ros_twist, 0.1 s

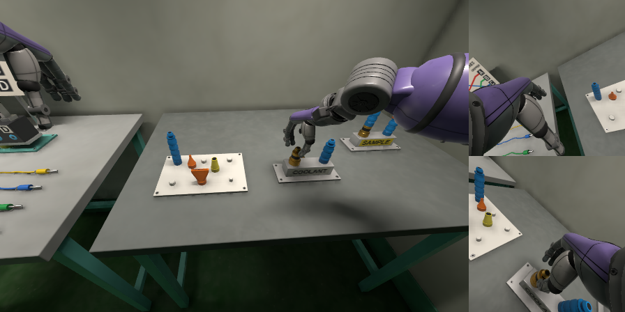R 516 -309 102, 0 1 -100, 100 4 1, 38, tips 15 20 124, 24 73 125, 6 73 125, -10 40 66. L 577 184 262, 0 0 -100, -100 0 0, 96, tips 15 12 123, 21 -106 124, 4 -106 125, -13 -107 122. Camera 194 -26 396, 73 -23 -64, -30 -95 0

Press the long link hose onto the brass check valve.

right_twist: {linear: {x: 0.079, y: 0.189, z: 0.049}, angular: {x: -0.02, y: -0.03, z: 0.50}}
right_gripper: {position: 0.037}
right_thumb: {thumb_x: 0.000, thumb_y: 0.000, thumb_z: 0.000}
right_index: {index_x: 0.000, index_y: 0.000, index_z: 0.000}
right_middle: {middle_x: 0.000, middle_y: 0.000, middle_z: 0.000}
right_ring: {ring_x: 0.000, ring_y: 0.000, ring_z: 0.000}
left_twist: {linear: {x: 0.000, y: 0.000, z: 0.000}, angular: {x: 0.00, y: 0.00, z: 0.00}}
left_gripper: {position: 0.096}
left_thumb: {thumb_x: 0.000, thumb_y: 0.000, thumb_z: 0.000}
left_index: {index_x: 0.000, index_y: 0.000, index_z: 0.000}
left_middle: {middle_x: 0.000, middle_y: 0.000, middle_z: 0.000}
left_ring: {ring_x: 0.000, ring_y: 0.000, ring_z: 0.000}
